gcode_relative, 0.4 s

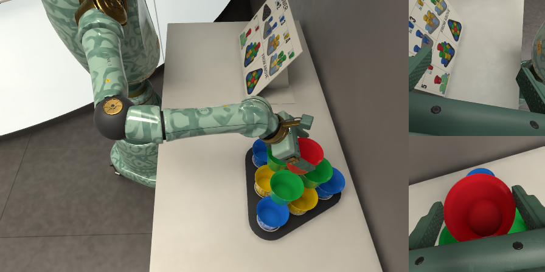R 538 -574 252, 74 -9 -67, -13 -99 0, 87. L 389 213 444, 4 -76 -65, -99 5 -11, 110. Base. Camera 249 -931 899, 4 55 -83, 100 -9 -1

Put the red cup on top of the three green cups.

T1 G91 G1 X-1.5 Y1.6 Z-13.5 A0.0 B0.0 C0.0 S81.8
